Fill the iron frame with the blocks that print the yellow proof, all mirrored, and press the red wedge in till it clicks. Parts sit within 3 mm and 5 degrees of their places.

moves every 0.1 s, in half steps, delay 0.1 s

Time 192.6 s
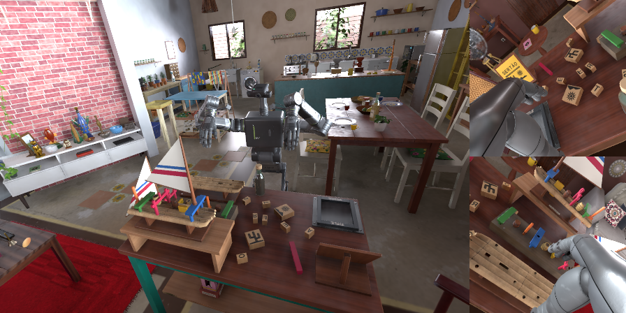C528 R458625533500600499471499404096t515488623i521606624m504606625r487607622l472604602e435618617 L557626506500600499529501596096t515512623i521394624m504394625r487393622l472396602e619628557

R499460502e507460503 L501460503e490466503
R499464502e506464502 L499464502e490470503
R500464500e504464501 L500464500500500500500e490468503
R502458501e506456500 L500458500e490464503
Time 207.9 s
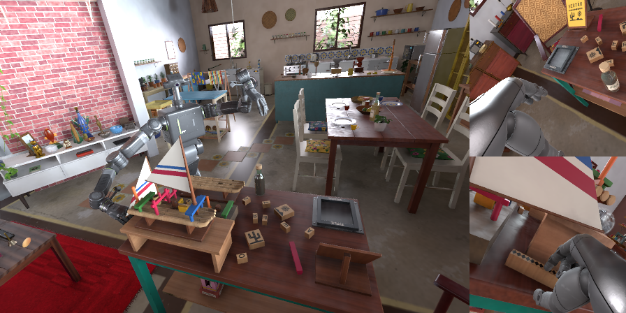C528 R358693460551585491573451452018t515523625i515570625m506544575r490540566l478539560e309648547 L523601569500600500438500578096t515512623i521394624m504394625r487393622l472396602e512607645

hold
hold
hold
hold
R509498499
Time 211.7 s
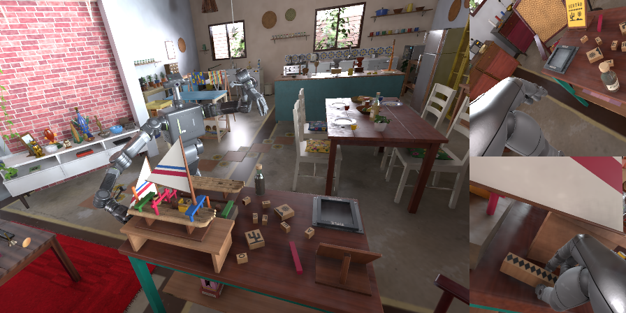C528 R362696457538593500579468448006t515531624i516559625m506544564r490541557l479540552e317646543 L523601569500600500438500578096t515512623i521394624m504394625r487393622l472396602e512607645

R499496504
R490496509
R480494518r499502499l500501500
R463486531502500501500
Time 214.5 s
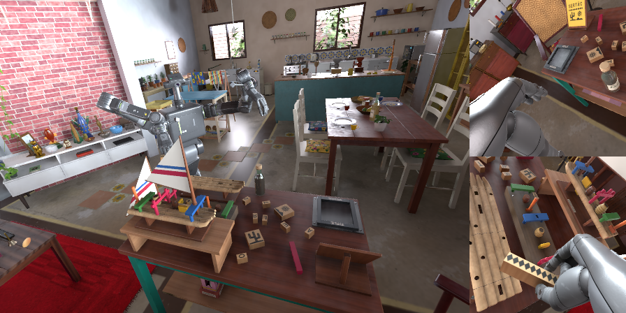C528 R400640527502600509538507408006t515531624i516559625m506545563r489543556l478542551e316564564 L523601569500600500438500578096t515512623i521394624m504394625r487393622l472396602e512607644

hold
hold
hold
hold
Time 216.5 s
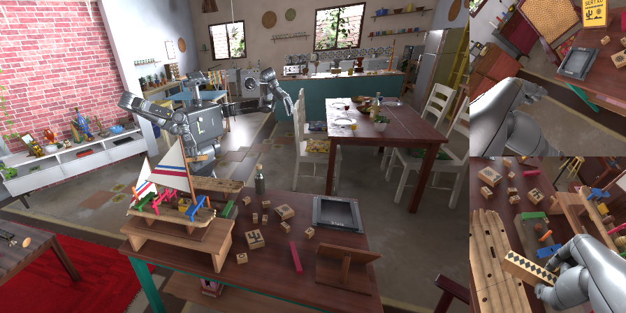C528 R437640515503600509536507407006t516531624i516559625m506545563r489543556l478542551e351564554 L561601556500600500439500579096t515512623i521394624m504394625r487393622l472396602e549607632

B555541496
B557542496
B558543495
B560544496
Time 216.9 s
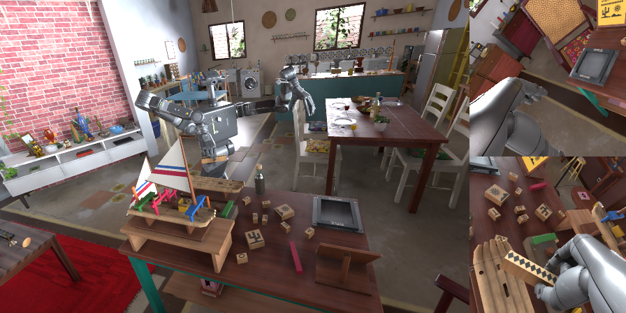C528 R463640507502600509535507407006t516531624i516559625m506545563r489543556l478542551e377564547 L588601546500600500440500580096t515512623i521394624m504394625r487393622l472396602e575607623

B563545495
B563545496
B563546495
B563547496
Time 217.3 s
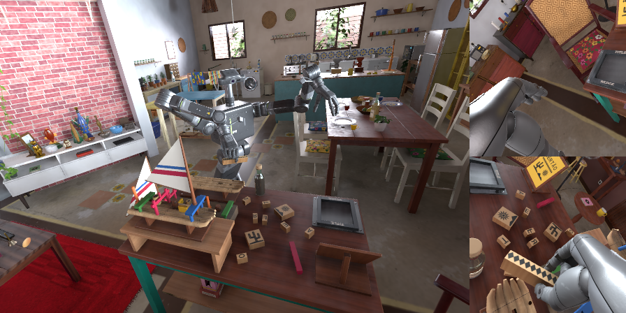C528 R491640498503600509534507406006t516531624i516559625m506545563r489543556l478542551e406564539 L617601535500600500441500581096t515512623i521394624m504394625r487393622l472396602e605607612

B563546495
B563546496
B562545495
B561544496
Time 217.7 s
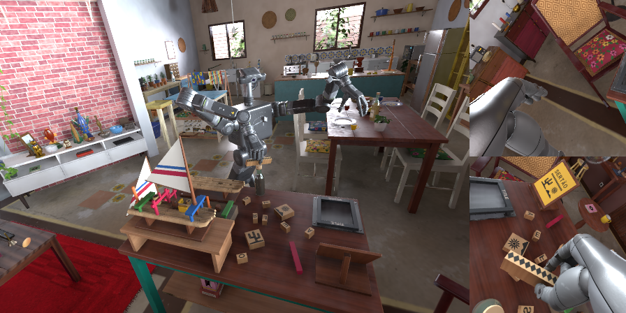C528 R521640488503600509533507406006t516531624i516559625m506545563r489543556l478542551e435564530 L646601524500600500442500582096t515512623i521394624m504394625r487393622l472396602e635607601

B559543496
Rt500513496 B556541496
B554540496
B553538496
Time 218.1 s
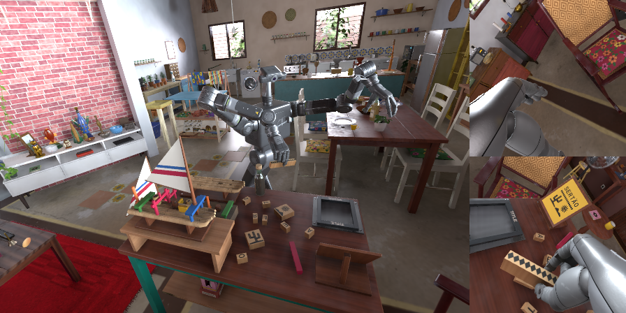C528 R548640478503600509532507405006t516531624i516559625m506545563r489543556l478542551e463564522 L674601512500600500443500582096t515512623i521394624m504394625r487393622l472396602e664607590

B549536497
B546534497
B543531497
B539528497
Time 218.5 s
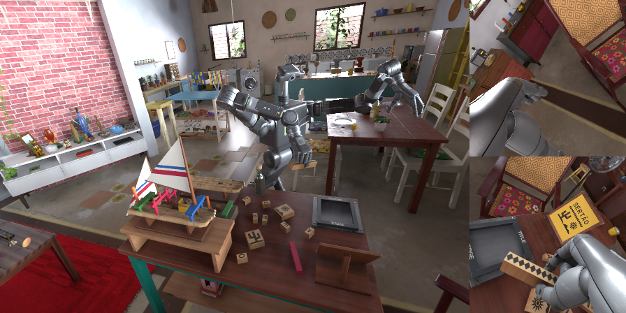C528 R570640470503600509531507405006t515531624i516559625m506545563r489543556l478542551e486564514 L697601503500600500444500583096t515512623i521394624m504394625r487393622l472396602e688607580

B535526497
B531523497
B527519498
B522516499
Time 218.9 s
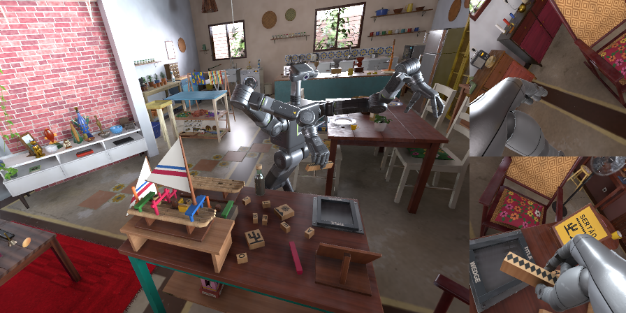C528 R585640464503600508530507405006t515531624i516559625m506545563r489543556l478542551e503564509 L712601496500600500445500583096t515512623i521394624m504394625r487393622l472396602e706607573

B518514499
B513510499
B509506499
hold
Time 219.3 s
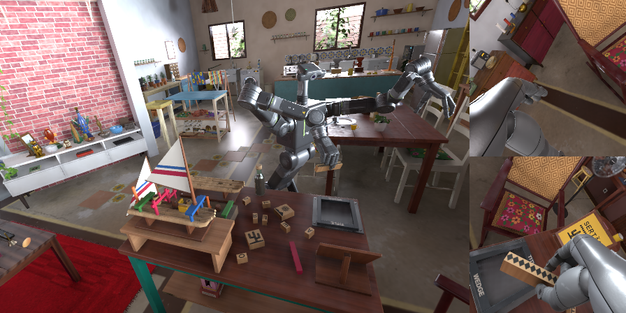C528 R593640461503600508530507405006t515531624i516559625m506545563r489543556l478542551e512564506 L720601493500600500445500583096t515512623i521394624m504394625r487393622l472396602e715607569

hold
hold
hold
hold
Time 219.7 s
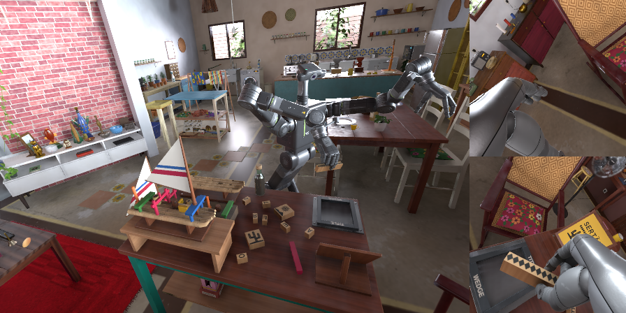C528 R593640461503600508530507405006t515531624i516559625m506545563r489543556l478542551e513564505 L719601493500600500445500583096t515512623i521394624m504394625r487393622l472396602e716607569

hold
hold
hold
hold
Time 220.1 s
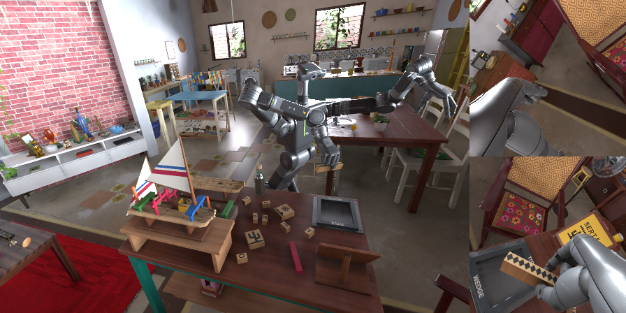C528 R593640461503600509530507405006t515531624i516559625m506545563r489543556l478542551e513564505 L720601492500600500445500583096t515512623i521394624m504394625r487393622l472396602e715607568

hold
hold
R489500500499500497500
R477502500496502494500
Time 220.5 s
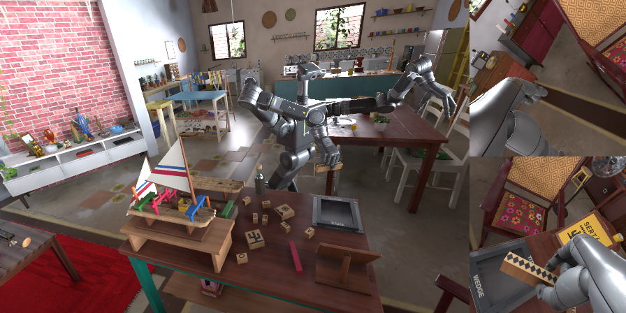C528 R593640461503600508530507405006t515531624i516559625m506545563r489543556l478542551e513564505 L720601492500600500445500583096t515512623i521394624m504394625r487393622l472396602e715607568

R451508499492504486500
R432512498490506481500
R425518495487506478500e394592537
R426520493487504478500e410580551
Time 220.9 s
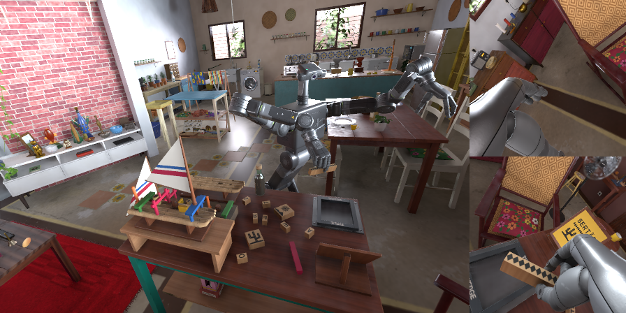C528 R583642460513599503527499404006t515531624i516559625m506545563r489543556l478542551e500573508 L720601492500600500445500583096t515512623i521394624m504394625r487393622l472396602e716607568

R432524493487504478500e428556567
R435528490485504477500
R441536486481506476500
R440542484480506473500t502513496
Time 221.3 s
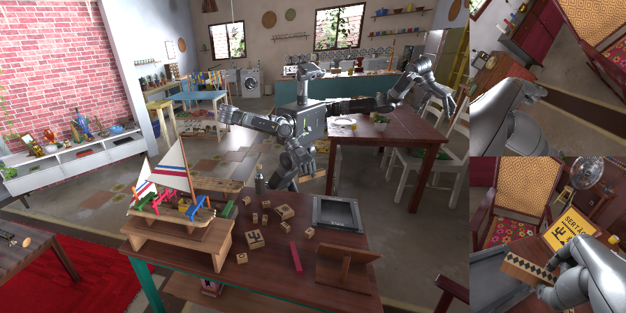C528 R570647457529595493523485404006t515531624i516559625m506545563r489543556l478542551e485586520 L720601492500600500445500583096t515512623i521394624m504394625r487393622l472396602e715607568

R451554482480506475500
R477568476481510478500
R508578473480512480500
R544582474485518490500
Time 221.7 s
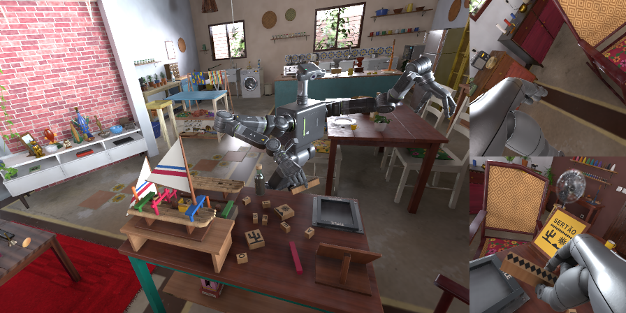C528 R563656453543588480516471406006t516531624i516559625m506545563r489543556l478542551e477598528 L720601493500600500445500583096t515512623i521394624m504394625r487393622l472396602e716607568

R578580480489526500500
R604570490498534510500
R614562498507540515500
R612560509517544522500
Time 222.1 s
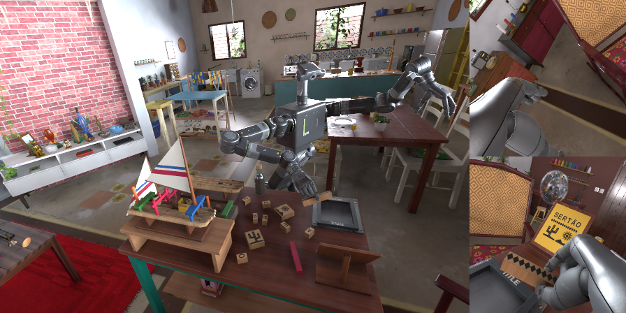C528 R579673448540585466497464407006t516531624i516559625m506545563r489543556l478542551e483618507 L720601493500600500445500583096t515512623i521394624m504394625r487393622l472396602e716607569

R608558515525546524500e679588356
R593552520527544525500
R572544523526538523500
R543532521518526515500
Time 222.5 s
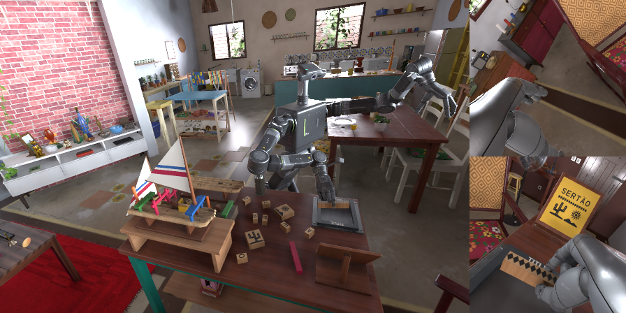C528 R597684449520593470477475406006t516531624i516559625m506545563r489543556l478542551e515635479 L720601492500600500445500583096t515512623i521394624m504394625r487393622l472396602e715607568

R522526515512514509500
R506514507
R499506502502502501500
R499500502
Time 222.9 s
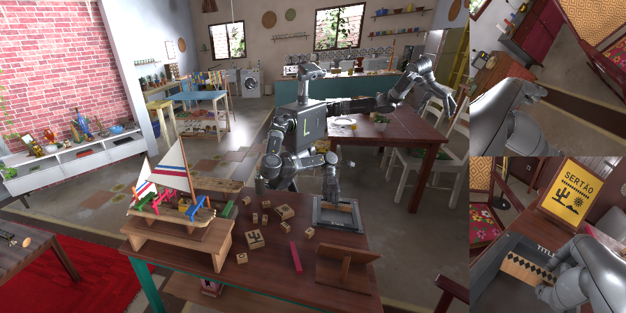C528 R602690452509597477466481408006t516531624i516559625m506545563r489543556l478542551e529641474 L720601493500600500445500583096t515512623i521394624m504394625r487393622l472396602e716607569

hold
hold
R499500502
R499504502502500501500
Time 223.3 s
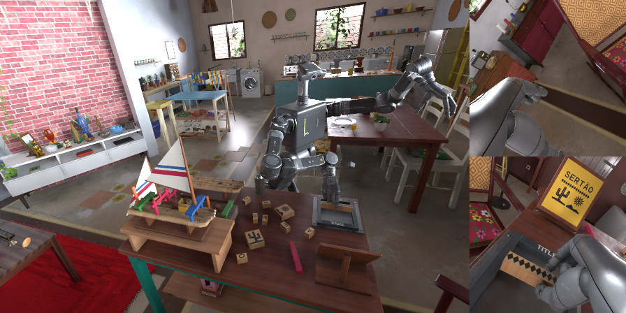C528 R602690452509597477466482408006t516531624i516559625m506545563r489543556l478542551e529641474 L720601492500600500445500583096t515512623i521394624m504394625r487393622l472396602e716607568

R499508502501498503500
R501510503501498503500
R502508501
R504506500
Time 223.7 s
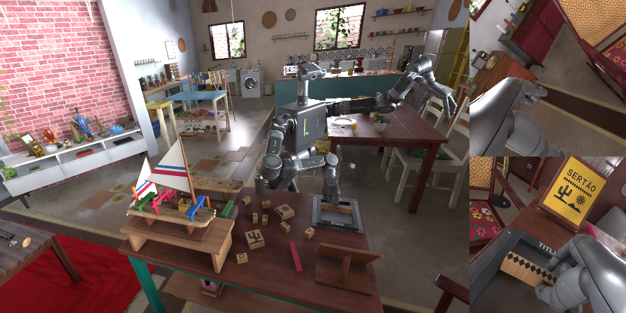C528 R602692452508597478467482407006t516531624i516559625m506545563r489543556l478542551e529641474 L720601492500600500445500583096t515512623i521394624m504394625r487393622l472396602e716607568

R506504500
R504506501
R501508503499500497500
R499510502500500496500
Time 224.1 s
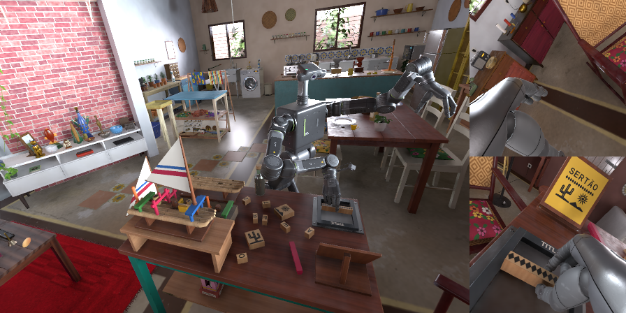C528 R603693452508597478467482407006t515532624i516560625m506545563r489543556l478542551e530642474 L720601492500600500445500583096t515512623i521394624m504394625r487393622l472396602e716607568

R499510502498500495500
R499510502498500495500
R499508504
R499504504499500497500
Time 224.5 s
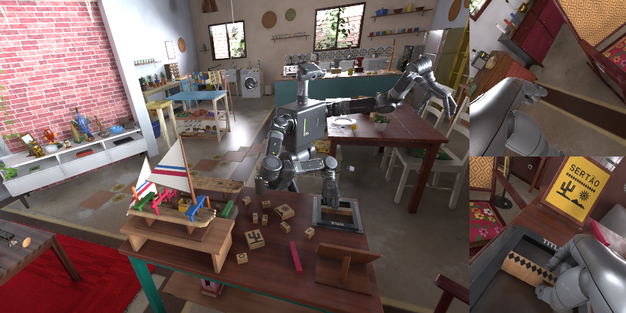C528 R603696452511597477466482407006t515532624i516560625m506545563r489543556l478542551e529643475 L720601492500600500445500583096t515512623i521394624m504394625r487393622l472396602e715607568

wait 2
Rt502509497i501491497
R499498502t500503499i500497499
Rt500499500i500501500
Rt500499500i500501500
Rt500498500i500502500
Rt500498500i500502500
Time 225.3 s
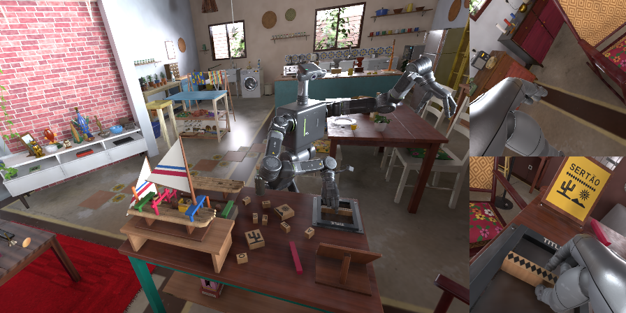C528 R603696452512597477466482408009t515530624i516562625m506545563r489543556l478542551e528644475 L720601492500600500445500583096t515512623i521394624m504394625r487393622l472396602e716607568

Rt500494500i500507500m500500502r500499501l500499501
Rt500489500i500512500m500501504r500499502
Rt500485500i500516500m500499505r500498506l501498505
Rt500489500m500498508r500499504l501499503
Rm500498507r500499507l501499506
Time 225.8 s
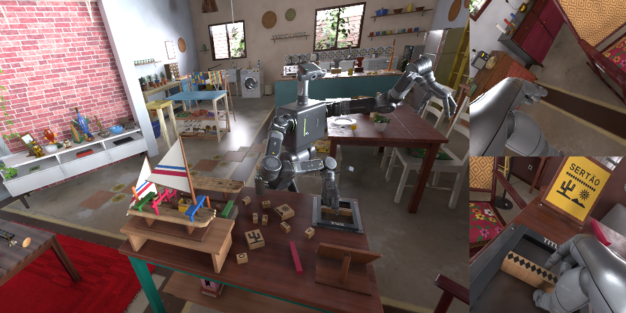C528 R603696452512597477466482408025t515520624i516573625m506546567r490542558l478541552e528644475 L720601492500600500445500583096t515512623i521394624m504394625r487393622l472396602e716607568

hold
Ri499501500r500499505l501499504
Rm500500501r500500502l500500502
R499496502r500500501l500500501
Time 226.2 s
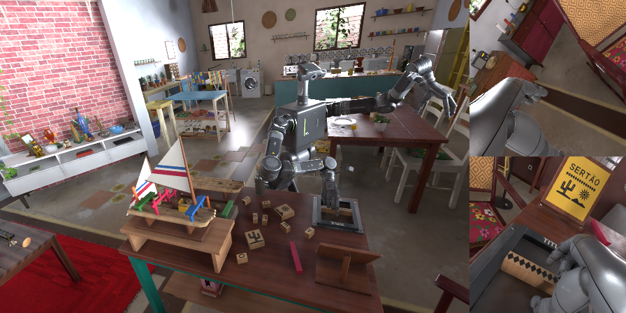C528 R603696452512597477466482408033t515513624i515580625m506544573r490540565l479539559e528644475 L720601492500600500445500583096t515512623i521394624m504394625r487393622l472396602e716607568

R499494502
R499490502
R499480502e500486496
R499470502
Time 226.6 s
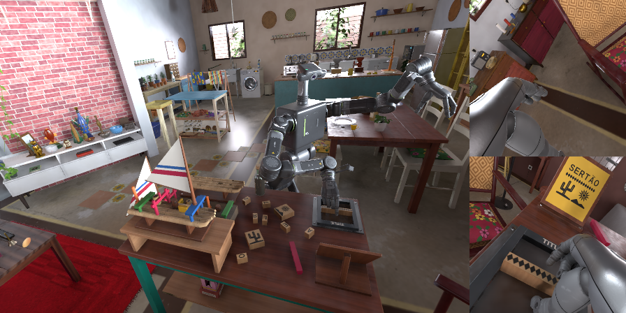C528 R603695452512597477466482408033t515513624i515580625m506543574r490541566l478539559e528644475 L720601492500600500445500583096t515512623i521394624m504394625r487393622l472396602e716607568

R499464502
R494468500
R467470485500510500500
R433470468502522501500
